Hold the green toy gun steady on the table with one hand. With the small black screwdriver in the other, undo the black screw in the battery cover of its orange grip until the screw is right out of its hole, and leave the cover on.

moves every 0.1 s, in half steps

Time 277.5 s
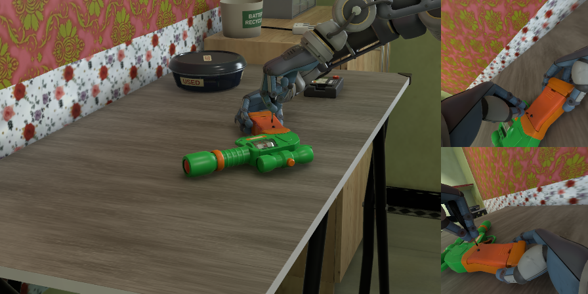C519 R515605586509545411400500490042t512510605i520564605m504565605r491536547e606555603 L520590570483599503598517511000t512463605i521457606m505459605r492464547e633533559

L502496494500548500500r500501501
L502498494502548500500t502492497
L502498498502548500500e430406395
L502496498500546500500t502491496i498505498m500503498
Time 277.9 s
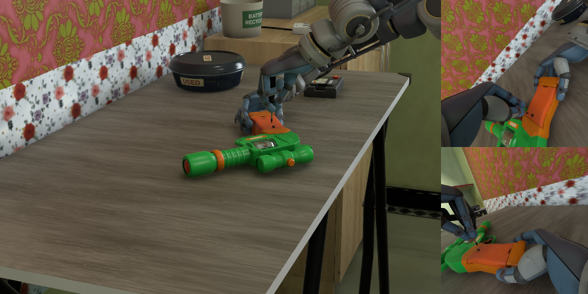C519 R515605586509545411400500490042t512510605i520564605m504565605r491536547e606555603 L520590569485598509596517476000t512463605i521457606m505459605r492465548e622511540

L504498500498548500500t502490496i498506498m500504498r500499499e424450385
L502498500500550500500e426470389
L502496500500550500500
L502496500502550500500
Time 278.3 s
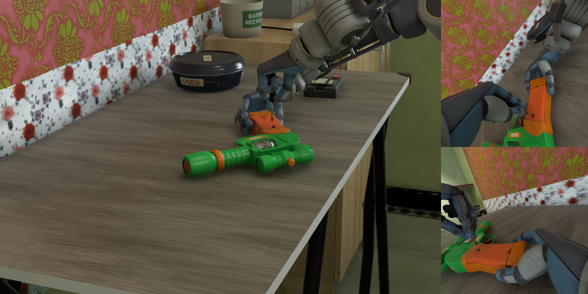C519 R515605586509545411400500490042t512510605i520564605m504565605r491536547e606555603 L520589569489598513581517443000t512463604i521457606m505459605r492464547e607503518

R502498500 L502500500502560500500t501493497i498504498m499503498
L500500498500576500500t501492497
L500500496500586500500t501491497i498505498m499504498
L500502496500582500500t502489496i498506497
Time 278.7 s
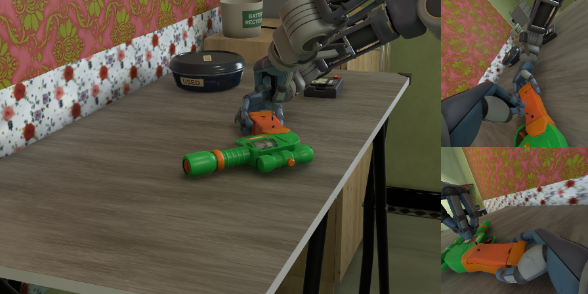C519 R515605586509545411400500490042t512510605i520564605m504565605r491536547e606555603 L520589569498598518537517409000t512463604i521457606m504459605r492464547e596509509

Rt500516498i499492498m501492498 L500500496500570500500
L502500498500556498500
L502500498500538498500
L502500500502522500500
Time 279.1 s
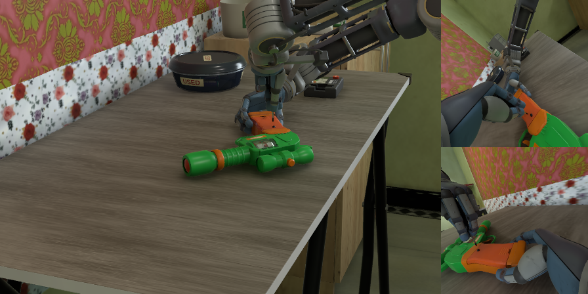C519 R515605586509545411400500490042t512510605i520564605m505565605r491536547e606555603 L520590569504598517501517401000t512463604i521458606m504459605r492464547e587522507

Rt500518498i499491499m500491498 L502498500502510500500
Rt500519497
hold
R502498498t500518498 L502498500500500500500
hold
Rt500516498
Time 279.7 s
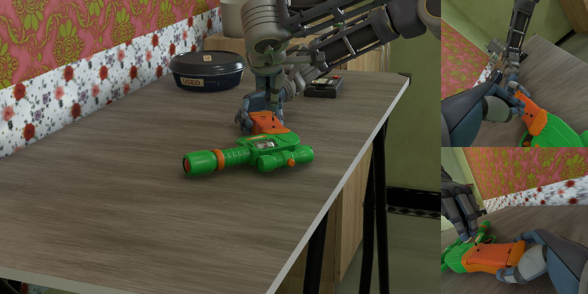C519 R515605586509545411400500490042t512510605i520564605m505565605r491536547e606555603 L520590569505598517498517402000t512463604i521458606m504459605r492464547e586523507

L500500498500500498500
Rt501515498i499492499m501492498 L500504498500500496500
L500506498500500496500
L502504498
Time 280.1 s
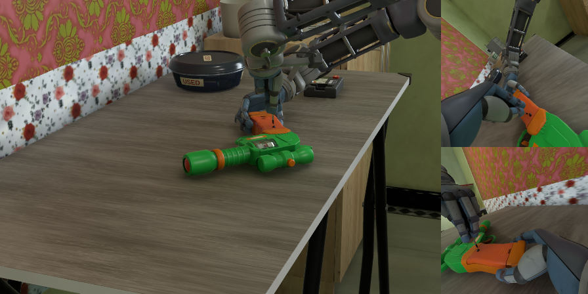C519 R515605586509545411400500490042t512510605i520564605m506565605r491536547e606555603 L520591568508598517498517401000t512463604i521458606m504459605r492464547e585525507

Rt500516498m500492498 L502502500
L502504500
L502504500
L502502498500500498500
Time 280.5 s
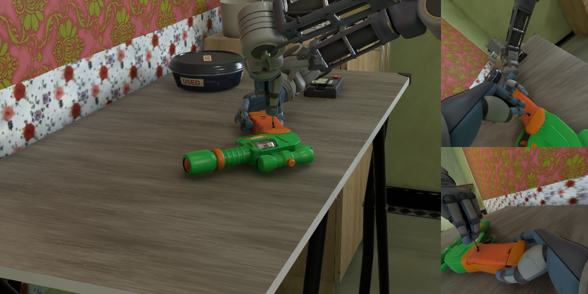C519 R515605586509545411400500490042t512510605i520564605m506565605r491536547e606555603 L520592569508598517499517402000t512463604i521458606m504459605r492464547e585526507

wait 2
L502506498
L504512498498500500500
Rt501517498 L504522498496500498500
L506528498496498498500
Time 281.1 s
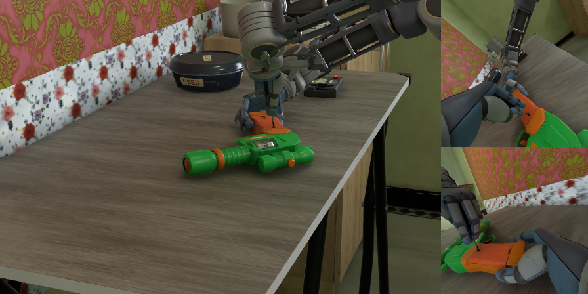C519 R515605586509545411400500490042t512510605i520564605m506565605r491536547e606555603 L520592569508598517499517401000t512463604i521458606m504460605r492464547e585526508

L508532495498480498500
L508536495498458498500
L510536497496450496500e529456510
L510536497496448496500
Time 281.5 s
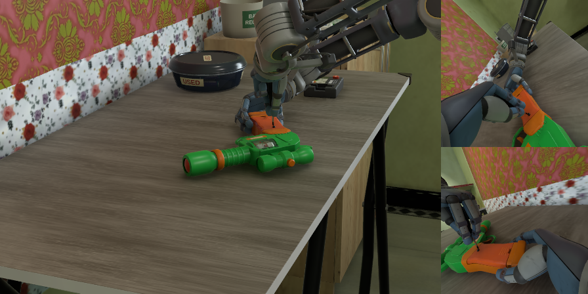C519 R515605586509545411400500490042t512510605i520564605m505565605r491536547e606555603 L520592569504598518523517404000t512463604i521458605m504460605r492464547e590517508

L510536497496448496500
L510536497496448496500
Rt502516498 L510536497496446498500
L510536497496450498500
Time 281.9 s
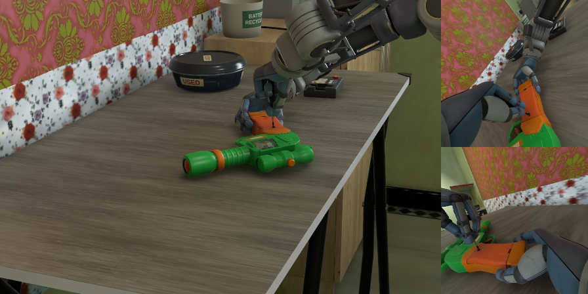C519 R515605586509545411400500490042t512510605i520564605m505565605r491536547e606555603 L520592569497598518558517420000t512463604i520459605m504460605r492464547e597508509

L510536497496470496500
hold
hold
L508536497498476496500
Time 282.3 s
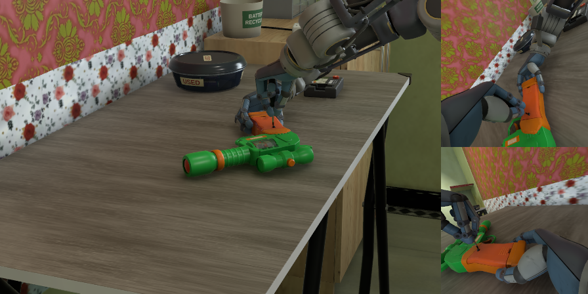C519 R515605586509545411400500490042t512510605i520564605m505565605r491536547e606555603 L520592569494598517568517429000t512463604i520459605m504460605r492464547e599506510

L508536499498456496500
L508536499498452496500
L508538497496454496500e522510553
L508540497496458494500e543522593
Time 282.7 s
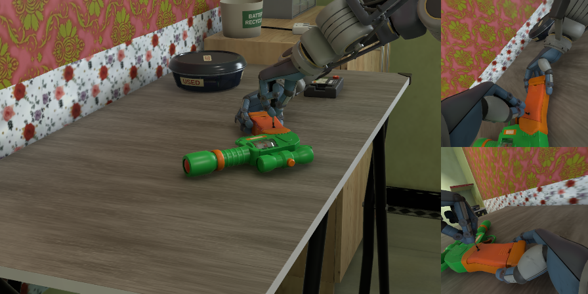C519 R515605586509545411400500490042t512510605i520564605m505565605r491536547e606555603 L521592569489598515588517455000t512462604i521459605m504459605r492464547e605503516

L506540500496462494500e556538614
L504540500498466496500e558554616
L504540500498464496500e560570614
L506540500496460496500e562592616
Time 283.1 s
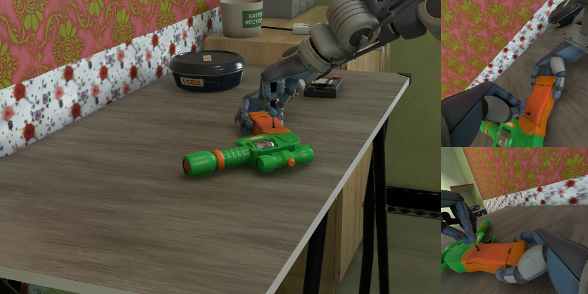C519 R515605586509545411400500490042t512510605i520564605m505565605r491536547e606555603 L520592569486598512597516480000t512463604i521459605m504460605r492464547e620511539

L506540500496456496500
L506538500496452496500
L506536500496452496500
L506536500498468498500
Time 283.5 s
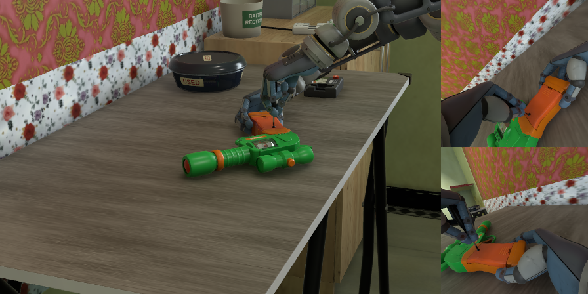C519 R515605586509545411400500490042t512510605i520564605m505565605r491536547e606555603 L520592569483598506598516513000t512463604i520459605m504460604r492464547e633532559

L506536498498486498500
hold
hold
L504524496
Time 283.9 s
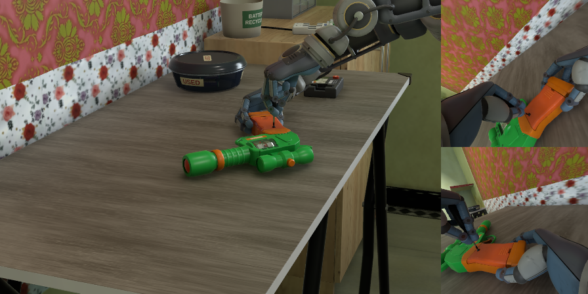C519 R515605586509545411400500490042t512510605i520564605m505565605r491536547e606555603 L520592570482598504597517518000t512463604i520459605m504460604r492464547e634536560

L502512498500498498500
L500504498502498502500
L500496500
R502496500 L502492500
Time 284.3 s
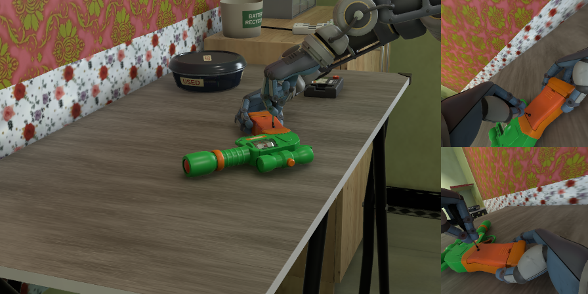C519 R515605586509545411400500490042t513510605i520564605m505565605r491536547e606555603 L520592570482598505597517519000t512463604i521458605m504459605r492464547e634536560

L502488498500504502500t501491497i498504498
L502488496500524500500t501493498i498503499m501503499
L500494496500544498500r500501501
L500496496500548500500t502492497i499504498m500503498e450392421
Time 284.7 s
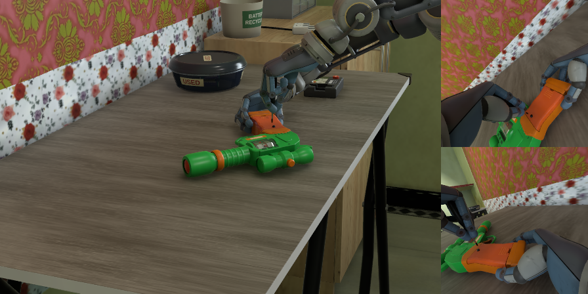C519 R515604586509545411400500490042t513510605i520564605m505565605r491536547e606555603 L520590569484598508599516502000t512463604i520457606m505458606r492464547e630524554

L502498498502546500500
R500498498 L504498498500544500500t501491497i498505498m499504497e430418395
L502496498500544502500t501491497i498505498m500505497
L504498500500548500500t501492497r500499499e424460389
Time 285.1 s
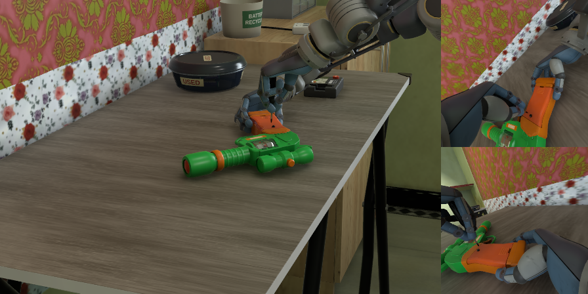C519 R515604586509545411400500490042t513510605i520564605m505565605r491536547e606555603 L520590569487598513594517470000t512461604i520458605m505458605r492464548e615506531

L502494498500556500500t502491497
L502498500500560500500t502492497
R502498500 L500498498500566500500t502491496
L500500500500580500500t501494498i499504499m500504498
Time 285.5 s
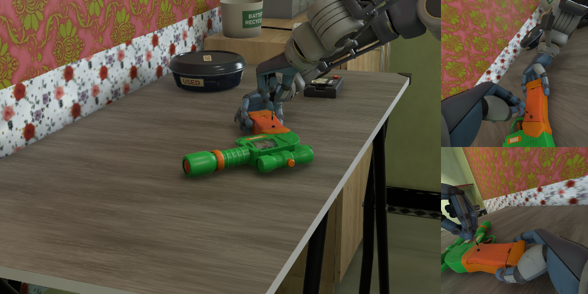C519 R515604586509545411400500490042t513510605i520564605m505565605r491536547e606555603 L520589569493598517572517432000t512461604i520458605m505458605r492464547e604504516

L500500496502586500500t501493498e440554478
L500502494502584498500t501492497i498505498m500505497
L500502496500572498500t501490496i497506497m499505497
R502498498 L500500496500556500500
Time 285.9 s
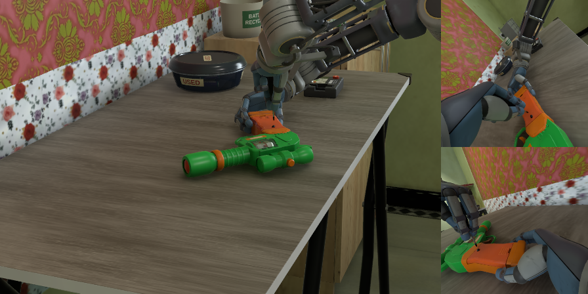C519 R515605586509545411400500490042t513510605i520564605m505565605r491536547e606555603 L520589569505598518520517403000t512462604i520458605m506458606r492464547e591517511

L502500498500540500500t501493498i498504499m499504498
L502500500500524500500i499504499
L502498500500512498500t502494498r500501501
hold
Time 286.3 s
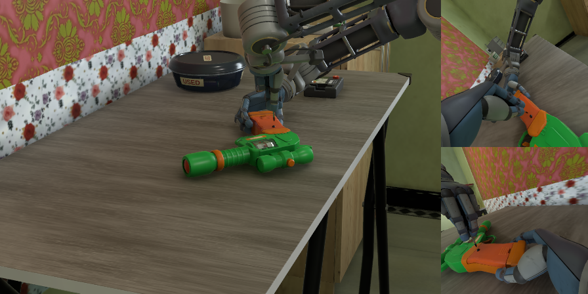C519 R515605586509545411400500490042t513510605i520564605m505565605r491536547e606555603 L520589569509598517499517401000t512462605i521457606m505458605r492464547e586525511

hold
L502502498498500502500
L502506496494500502500
L500506496
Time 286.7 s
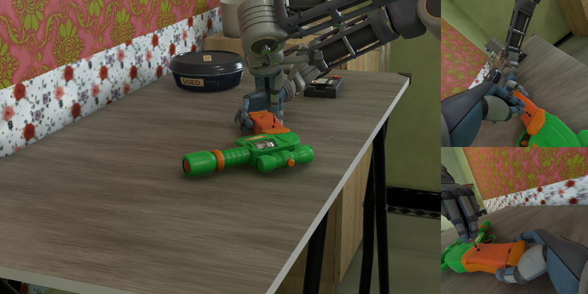C519 R515605586509545411400500490042t513510605i520564605m505565605r491536547e606555603 L520590568508599515498515401000t512462604i521457606m505458605r492464548e586526511

L500504498
Rt500515498m499492498 L502504498
L504506500
hold
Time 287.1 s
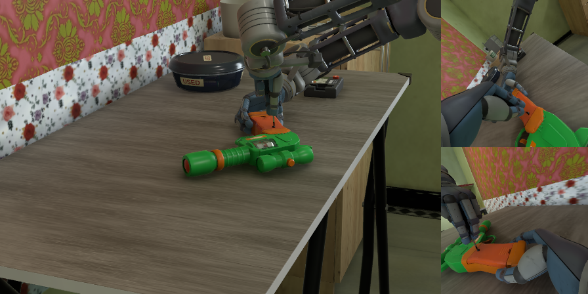C519 R515605586509545411400500490042t512510605i520564605m505565605r491536547e606555603 L520591568508599514498514401000t512462604i521457606m505458605r492464548e586526511

L502502498498500500500
Rt501516498 Lt501491497m500504498
Li498506498m500505498
L502504498t502490496m500505497r500499499
L504508498
L504514496502500502500
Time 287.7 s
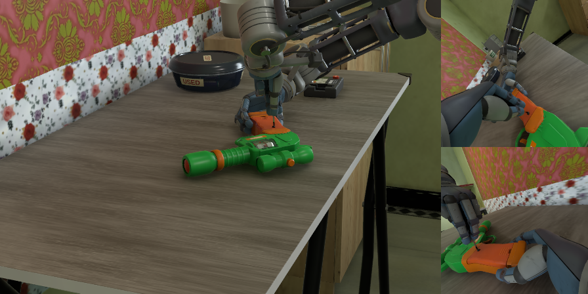C519 R515605586509545411400500490042t512510605i520564605m504565605r491536547e606555603 L520592568508599514498514401000t512462604i521457606m505458605r492464547e586526511

L506522496
L506530496498496498500
L506534498496478496500
L508536497496460496500
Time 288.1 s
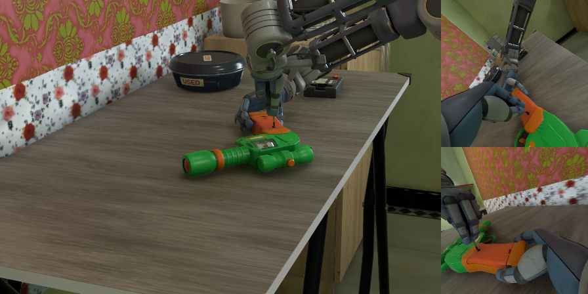C519 R515605586509545411400500490042t512510605i520564605m504565605r491536547e606555603 L520592568506599516505515401000t512462604i520457606m505459605r492464547e588523511

L508538497496450498500
L508538497496448498500e531464518
L510538497496448496500
L510538497496448496500
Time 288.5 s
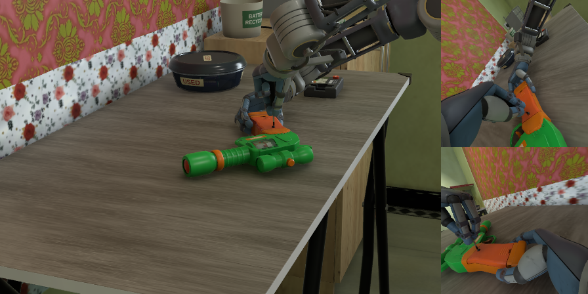C519 R515605586509545411400500490042t512510605i520564605m504565605r491536547e606555603 L520592568500599517541515410000t512462604i520458606m505459604r492464547e596512513

L510538497496446498500
L510538497494450498500
L508538497496470496500
hold
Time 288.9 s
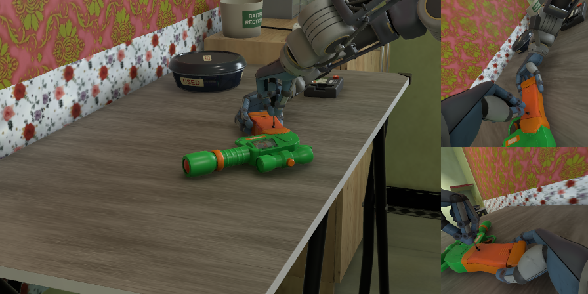C519 R515605586509545411400500490042t512510605i520564605m504565605r491536547e606555603 L520592569494599516568515428000t512462604i520458606m505459604r492464547e602506516

L506538496496498496500
hold
hold
L508538495496478496500
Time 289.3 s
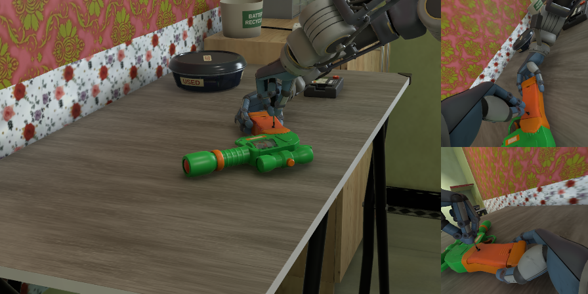C519 R515605586509545411400500490042t512510605i520564605m504565605r491536547e606555603 L520592569494599515568515429000t512462604i520458606m505459604r492464547e602506516

L508538497496456496500
L508538499496448496500
L508540497496448496500
L506542498496450496500
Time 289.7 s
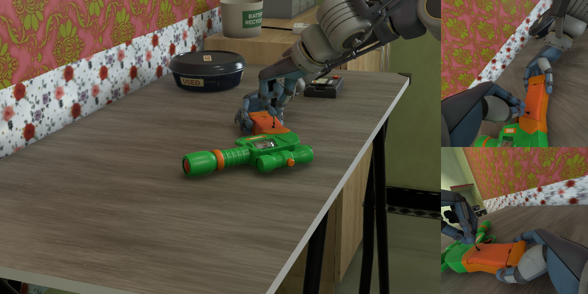C519 R515605586509545411400500490042t512510605i520564605m504565605r491536547e606555603 L521592569490599512589514457000t512462604i520458606m505459604r492464547e611505525

L506542498496452496500
L506542498496452496500
L506540500496450496500
L506540500496448496500
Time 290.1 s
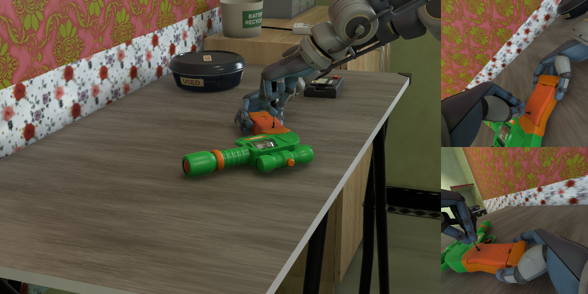C519 R515605586509545411400500490042t512510605i520564605m504565605r491536547e606555603 L520592569487599508599514492000t512463604i520458606m505460604r492464547e626519549

L506538500496448496500
L506538500496460496500
hold
L506538496498494498500
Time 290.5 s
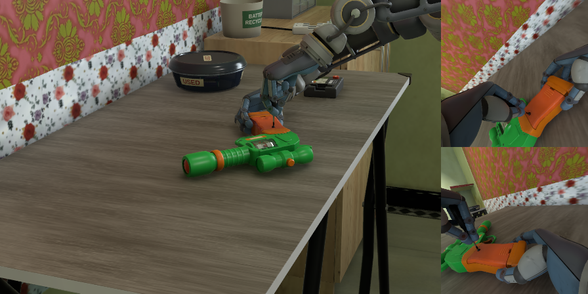C519 R515605586509545411400500490042t512510605i520564605m504565605r491536547e606555603 L520592569485599503597514518000t512463604i520458606m505460604r492464547e633535560

hold
hold
L504530498
L502516498500500498500
